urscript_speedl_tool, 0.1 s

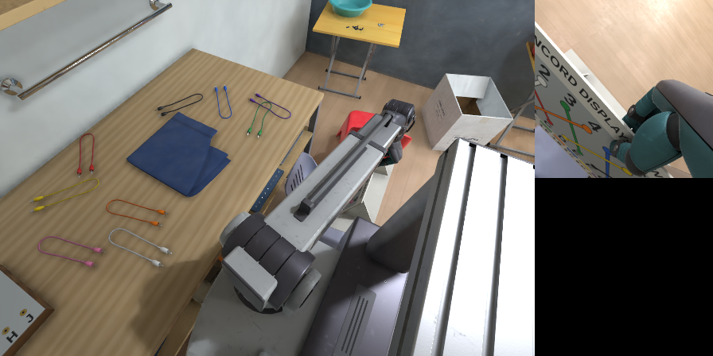R 401 745 566, -40 91 14, 86 42 -28, 0, tips 15 38 122, 22 51 120, 4 49 122, -13 47 119, -27 48 106. Base. Head -60 57. Camera 1526, 0 84 54, 100 0 0

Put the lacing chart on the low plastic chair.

speedl(in_tool([-0.013, 0.021, 0.142, -0.01, -0.03, -0.07]), a=5)
rq_move(255)
set_thumb([0.000, 0.000, 0.000])
set_index([0.000, 0.000, 0.000])
set_middle([0.000, 0.018, 0.009])
set_ring([0.000, 0.000, 0.000])
set_little([0.000, 0.000, 0.000])
set_base([0.000, 0.000, 0.00])
set_head([0.00, 0.00])
